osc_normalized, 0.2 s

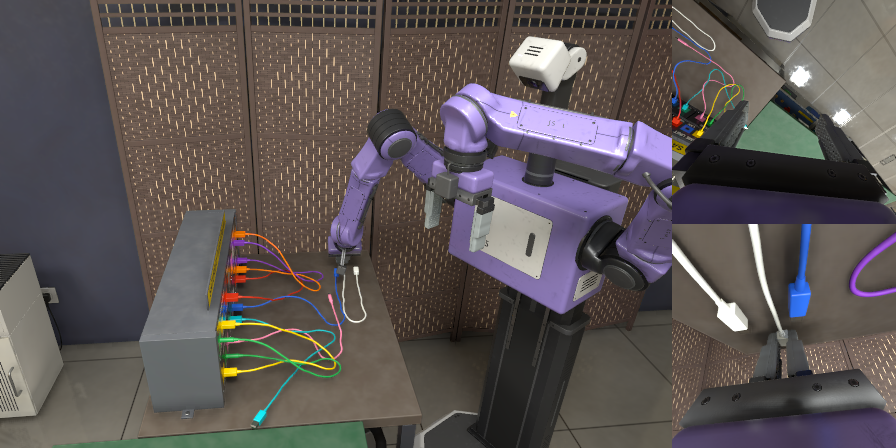R 240 -475 21, -33 -52 -79, 85 -53 -1, 14. L 417 75 409, 0 0 -100, 0 100 0, 94. Camera 1051 575 821, -53 -71 -46, -81 59 1

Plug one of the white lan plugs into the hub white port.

[0.069, 0.050, 0.207, 0.002, -0.001, 0.074, 1.00, 0.000, 0.000, 0.000, 0.000, 0.000, 0.000, -1.00]
